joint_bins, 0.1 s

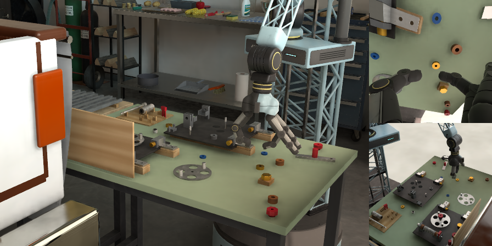R joints -51 51 -19 98 29 30 -109, 634 434 68, 9 6 -99, -56 83 0, 36, tips 0 -31 158, 30 125 157, 0 28 160, -30 124 158. Torso joints 572. Base. Camera 1804 1549 674, -59 -75 -32, -79 61 2

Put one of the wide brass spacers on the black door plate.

128 130 128 125 127 130 128 61 128 128 128 128 128 128 128 128 128 128 128 128 128 128 128 128
